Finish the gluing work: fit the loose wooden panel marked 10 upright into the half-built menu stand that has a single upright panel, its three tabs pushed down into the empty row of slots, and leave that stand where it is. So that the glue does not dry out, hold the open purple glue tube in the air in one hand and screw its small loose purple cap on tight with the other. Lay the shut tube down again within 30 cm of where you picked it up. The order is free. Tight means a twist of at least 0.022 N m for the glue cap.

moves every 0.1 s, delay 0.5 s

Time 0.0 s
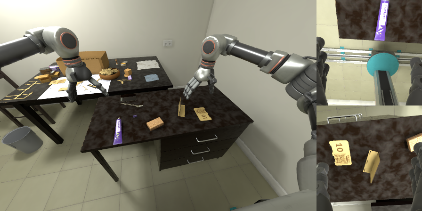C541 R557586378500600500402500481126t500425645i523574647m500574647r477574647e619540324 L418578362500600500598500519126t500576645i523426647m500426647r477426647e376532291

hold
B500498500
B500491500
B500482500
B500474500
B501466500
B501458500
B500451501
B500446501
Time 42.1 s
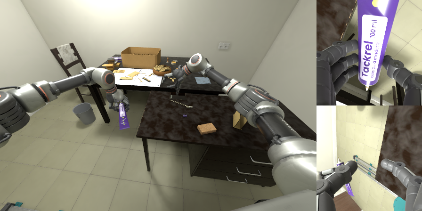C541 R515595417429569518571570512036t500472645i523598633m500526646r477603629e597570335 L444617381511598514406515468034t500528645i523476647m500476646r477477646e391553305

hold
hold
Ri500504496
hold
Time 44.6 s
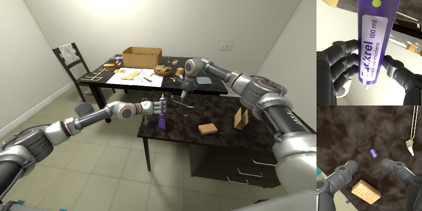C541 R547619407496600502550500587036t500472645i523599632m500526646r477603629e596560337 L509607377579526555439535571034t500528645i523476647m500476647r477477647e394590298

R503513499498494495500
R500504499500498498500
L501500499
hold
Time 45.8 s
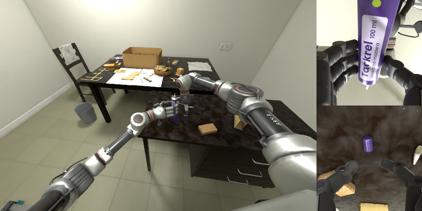C541 R554643404525597497513500599034t500473645i523602629m500525646r477603629e585568339 L524605377583498556445516582034t500528645i523476647m500476647r477477647e422624284

hold
Ri500502498
hold
Rt500500501i500505496m500499500
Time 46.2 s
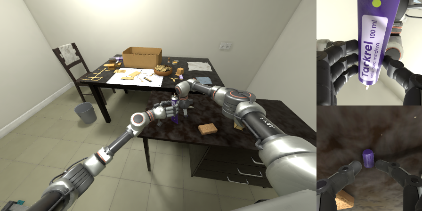C541 R554654404525597496514500599020t500479644i523602630m500517644r477602630e582573339 L524605377583498556445516582034t500528645i523476647m500476647r477477647e422624284

Rt500504500m500496500
hold
Rt500505500m500496500
Rt500504500m500496500
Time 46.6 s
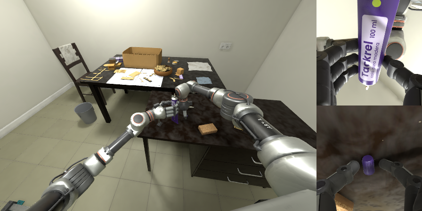C541 R554656404525597497513500599030t500475644i523598633m500523646r477602629e581575338 L524605377583498556445516582034t500528645i523476647m500476647r477477647e422624284

Rt500504500m500496500
Rt500504500m500496500
Rt500504500m500496500
Rt500504500m500496500
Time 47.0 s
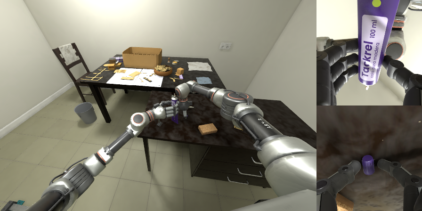C541 R554656404525597497513500599024t500478645i523601630m500520646r477603629e581575338 L524605377583498556445516582034t500528645i523476647m500476647r477477647e422624284

Rt500501499m500498499
Rt500503498i500499500m500493497r500497502
Rt500506497i500496503m500488495r500494505
Rt500508497i500493506m500488495r500494505
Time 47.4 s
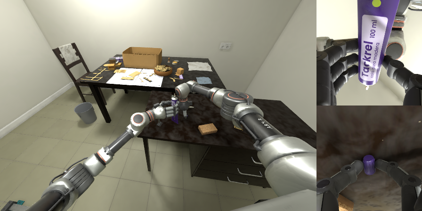C541 R554656404525597497514500599016t500482645i523602630m500516646r477603629e581575338 L524605377583498556445516582034t500528645i523476647m500476647r477477647e422624284

Ri500494505r500494505
Ri500496503r500494505
Ri500496503r500493505
Rr500493504
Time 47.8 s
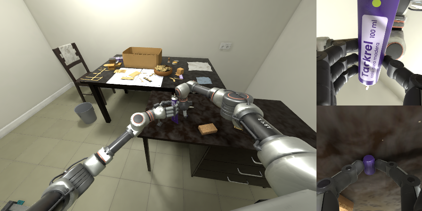C541 R554656404525597497514500599014t500483644i523600632m500515646r477601630e581575338 L524605377583498556445516582034t500528645i523476647m500476647r477477647e422624284

R500499500r500493504
R500490500i500498501r500493504
R500477500r500493504
R500463500r500493504
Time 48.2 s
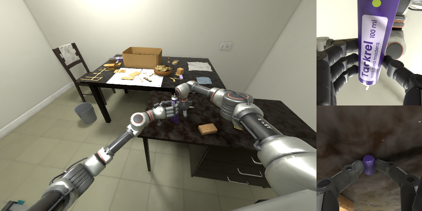C541 R554656404525597497514500599013t500483644i523592638m500514646r477594636e581575338 L524605377583498556445516582034t500528645i523476647m500476647r477477647e422624284

R500454499i500497501r500494503
R499450497500501505500i500496502
R497450494501501511500i500495503
R495456489502501518500i500495503
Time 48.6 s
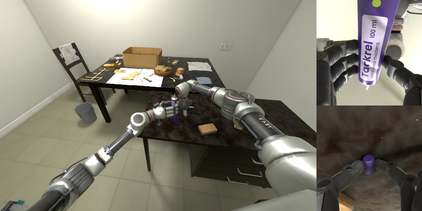C541 R554653404525597497514500599013t500483644i523589640m500514646r477585641e582574338 L524605377583498556445516582034t500528645i523476647m500476647r477477647e422624283

R493461484503502525500
R492464482504503528500
R492465483504503529500
R491465483503502530500
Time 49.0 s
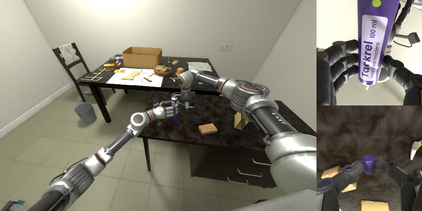C541 R554633404519598498514500599013t500483644i523585642m500514646r477579645e589564339 L524605377583498556445516582034t500528645i523476647m500476647r477477647e422624283

R491465483503502530500
R491466483503502530500
R491466483502502530500
R490466483502502531500
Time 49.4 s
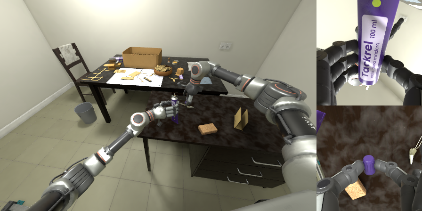C541 R550616397484599503517499599013t500483644i523581644m500514646r477578645e608561331 L524605377583498556445516582034t500528645i523476647m500476647r477477647e422624284

R490467483503502531500
R490467483502501530500
R489468484502501530500e516517476
R481478489502501525500e507517486
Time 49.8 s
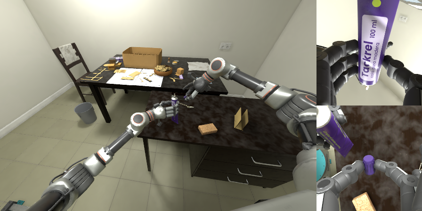C541 R545600389444582509519503598013t500483644i523581644m500514646r477578645e625565320 L524605377583498556445516582034t500528645i523476647m500476647r477477647e422624284

R472490496501501518500
R469500501500501510500
R474505503
R485504502500500501500
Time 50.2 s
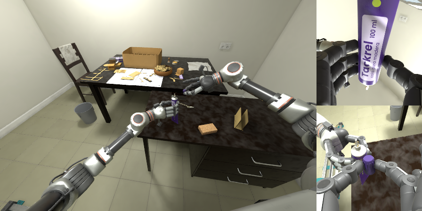C541 R540584382414550512519508598013t500483644i523581644m500514646r477578645e635572309 L524605377583498556445516582034t500528645i523476647m500476647r477477647e422624284

R495502501
R500501500
hold
hold
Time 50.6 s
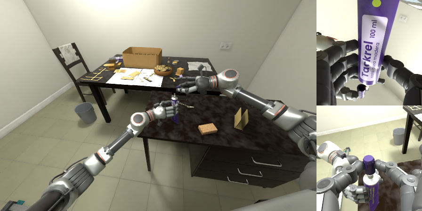C541 R528580380406531514518511598013t500484644i523581644m500514646r477578645e635578307 L524605377583498556445516582034t500528645i523476647m500476647r477477647e422624284

R500505499500500499500
R500510498501500498500
R500512498501500498500
R500511498
R501510499
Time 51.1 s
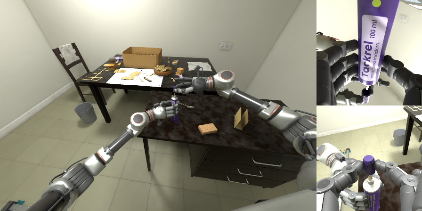C541 R526580380406530514518511598013t500483644i523581644m500514646r477578645e632580308 L524605377583498556445516582034t500528645i523476647m500476647r477477647e422624284

R501509499
R500506499
R500502500
R500500500
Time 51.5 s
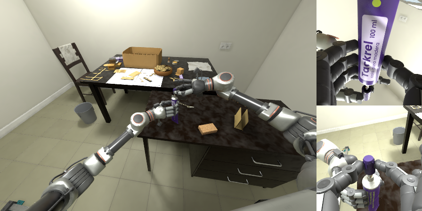C541 R526584380406532514518509598013t500483644i523581644m500514646r477578645e633581308 L524605377583498556445516582034t500528645i523476647m500476647r477477647e422624284

hold
Rt500506498m500491496r500499500
Rt500503499m500496499
Rt500499500m500501500r500501500
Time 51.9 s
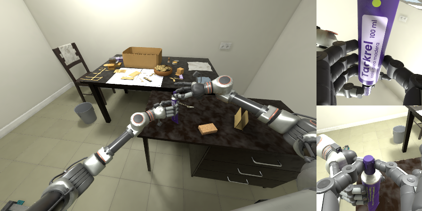C541 R526588379406532514518509598013t500484644i523581644m500514646r477578645e633582307 L524605377583498556445516582034t500528645i523476647m500476647r477477647e422624284

Rm500501500r500501500
Rt500498500m500501500
Rt500497500m500502500
Rt500495500i500501499m500505500r500501499
Rt500495500i500511493m500505500r500512493
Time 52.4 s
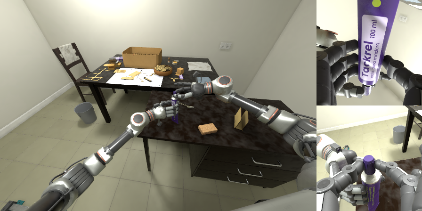C541 R526588379406532514518509598014t500483644i523581644m500515646r477577645e633582307 L524605377583498556445516582034t500528645i523476647m500476647r477477647e422624284

Ri500513492m500504500r500518489
Ri500513491r500516490
Ri500512491r500513491
Ri500510493m500501500r500508494
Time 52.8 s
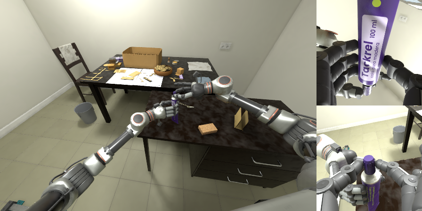C541 R526588379406532514518509598019t500481644i523581644m500517646r477579645e633582307 L524605377583498556445516582034t500528645i523476647m500476647r477477647e422624284

Rr500505496
Rr500502498
Ri500501499
R500500500500499499500r500501499
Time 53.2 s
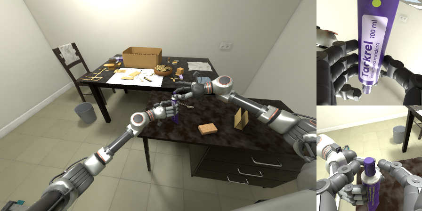C541 R526588379406532514518509598027t500477644i523594636m500522646r477595635e633582307 L524605377583498556445516582034t500528645i523476647m500476647r477477647e422624284

R500499500499499495500r500503497
R499499500498499489500
R498499500497498483500r500503497
R498498501497497480500
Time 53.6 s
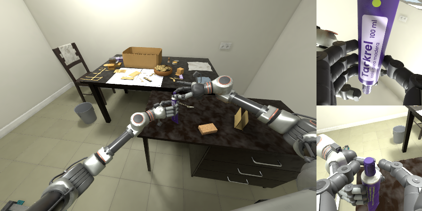C541 R526588379406532514518509598028t500477644i523601631m500522646r477601630e633582307 L524605377583498556445516582034t500528645i523476647m500476647r477477647e422624284

R498497501496496478500r500503497
R498498501496496478500e482469524
R497498501497496478500
R498497501497495478500
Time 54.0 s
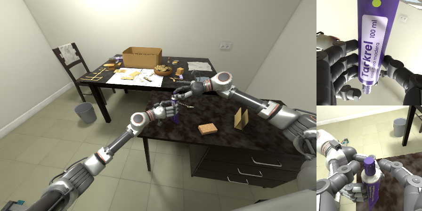C541 R526588379410543512518509598028t500477644i523601631m500522646r477601631e632579309 L524605377583498556445516582034t500528645i523476647m500476647r477477647e422624284

R498498501497495478500
R497499501497495478500
R496498501497494478500
R496498501498493478500
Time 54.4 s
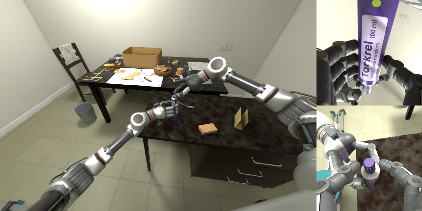C541 R525588379428569505515509598028t500477644i523601631m500522646r477600631e626567318 L524605377583498556445516582034t500528645i523476647m500476647r477477647e422624284

R497499501498493479500
R497499500498493479500
R496499500499492479500
R496499500499492480500
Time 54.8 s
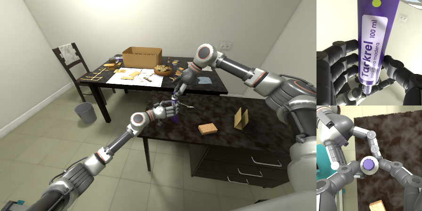C541 R525587380454589496510509599028t500477644i523601631m500522646r477600631e615556328 L524605377583498556445516582034t500528645i523476647m500476647r477477647e422624284

R497500500500493483500
R498500500500494487500
R499500500500497493500
hold
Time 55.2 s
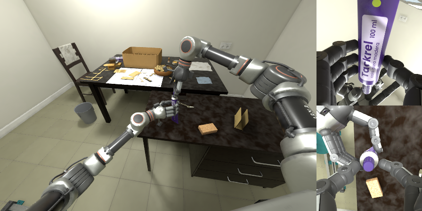C541 R524587380485598490503510599028t500477644i523601631m500522646r477600631e600547335 L524605377583498556445516582034t500528645i523476647m500476647r477477647e422624284

hold
Rt500503500m500496500r500502498
R499501500
Rt500504500m500496500
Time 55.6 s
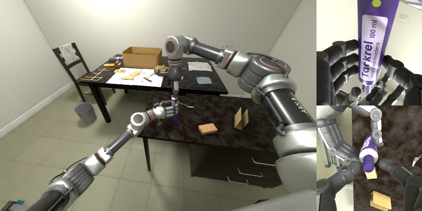C541 R524587380509599489496511599028t500477644i523601631m500522646r477600631e587541339 L524605377583498556445516582034t500528645i523476647m500476647r477477647e422624284

Rm500496500
Rt500503500m500496500 Li500508498m500506499r500504500
Rt500503500m500496500
Rt500503501m500496500
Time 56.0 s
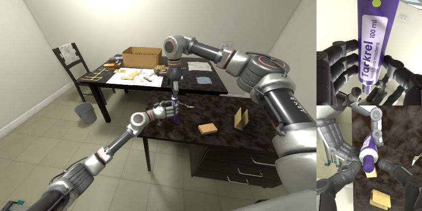C541 R524587380509599490496511599026t500478644i523601631m500521646r477600631e586541339 L524605377583498556445516582034t500528645i523476647m500476647r477477647e422624284

Rt500501501m500498500
Rt500501499i500501499m500495498r500502498
Rt500503498i500498502m500493497r500499501
Rt500505498i500495504m500492497r500497503
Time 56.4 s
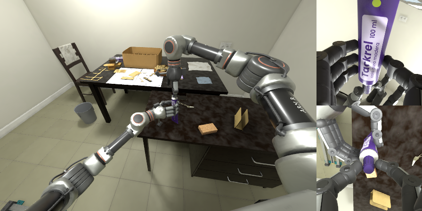C541 R523587380509599490496511599018t500481644i523601631m500516646r477600632e586541339 L524605377583498556445516582034t500528645i523476647m500476647r477477647e422624284

Ri500494505r500496503
Ri500495504r500496503
Rt500505499i500495504r500496503
Ri500497502r500495503
Rr500495503
hold
